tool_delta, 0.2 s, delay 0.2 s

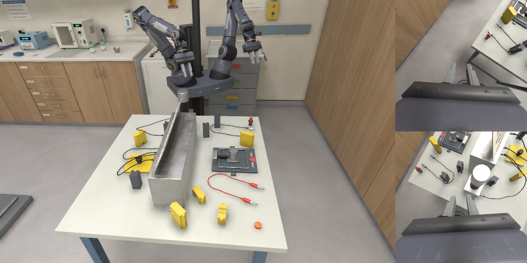R -72 468 1260, 22 84 -50, -92 0 -40, 25. L 349 469 1444, 21 84 -50, -92 0 -40, 25. Base. Camera 1574, -2 57 82, 100 4 0

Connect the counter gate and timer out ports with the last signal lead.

R500501500 L500501500500500500500 B553552467
